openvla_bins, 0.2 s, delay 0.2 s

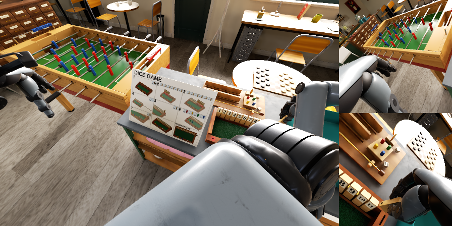R 572 29 601, 1 80 60, 35 -56 75, 9, tips 18 35 123, 25 60 124, 6 59 124, -14 43 56. L -363 -39 362, 0 59 81, 56 67 -49, 96, tips 17 13 122, 29 -106 123, 6 -107 125, -18 -107 121. Base. Head -34 54. Camera 624, 0 -59 -81

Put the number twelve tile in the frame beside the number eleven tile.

127 128 129 125 134 118 0 128 128 128 128 128 128 128 128 128 128 128 128 128 128 128 128 128 128 255 128 128 128 128 128 128 128 128 128 128 128 128 128 128 128 128 128
